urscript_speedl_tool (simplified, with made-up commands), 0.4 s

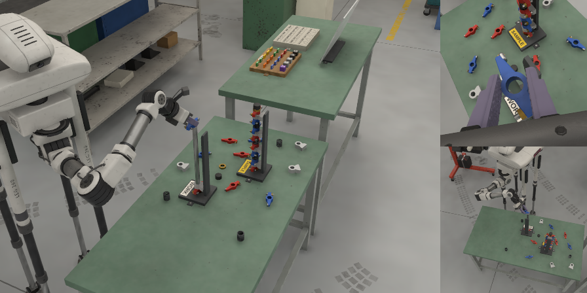R -123 972 1538, 52 71 48, 68 0 -73, 29. Base. Camera 1354, -1 58 82, 100 2 0

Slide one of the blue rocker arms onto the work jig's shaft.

speedl(in_tool([0.014, -0.021, 0.030, 0.01, 0.01, -0.01]), a=5)
rq_move(254)
set_base([0.000, 0.001, 0.000])
